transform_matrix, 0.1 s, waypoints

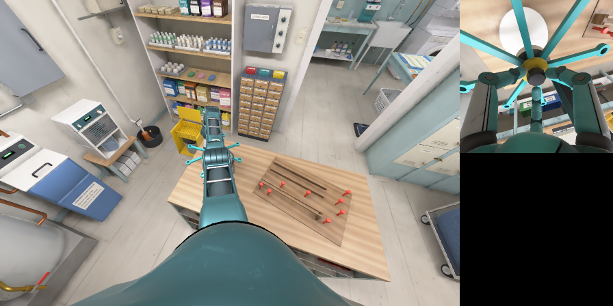R 647 130 1056, -22 -10 -97, -81 -54 24, 38, tips 0 -29 153, 23 13 151, -22 13 151. Base. Head 3 52. Camera 105 5 1713, 62 4 -79, 6 -100 0
matrix: 0.545 -0.809 -0.220 0.647 -0.838 -0.536 -0.103 0.130 -0.035 0.240 -0.970 1.056; gripper: 0.038; thumb: 0.000 -0.029 0.153; index: 0.023 0.013 0.151; middle: -0.022 0.013 0.151
base: 0.000 0.000 0.000
head: 0.059 0.905

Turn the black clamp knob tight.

matrix: 0.829 -0.544 -0.127 0.647 -0.554 -0.830 -0.062 0.129 -0.071 0.122 -0.990 1.053; gripper: 0.044; thumb: 0.000 -0.030 0.153; index: 0.026 0.015 0.152; middle: -0.026 0.015 0.152
head: 0.044 0.904
